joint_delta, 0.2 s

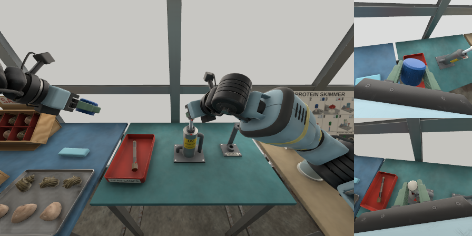R joints 105 27 -60 109 -130 85 47, 593 -46 247, 66 31 -68, 43 -90 -1, 23. L joints 118 70 -64 119 -97 73 27, 540 302 301, 64 -27 -72, -39 -92 0, 49. Torso joints 385. Base. Head 2 36. Camera 210 2 504, 81 2 -59, 3 -100 0

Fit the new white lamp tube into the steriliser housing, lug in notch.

R471512476510470470510477 L500500500500500500500490
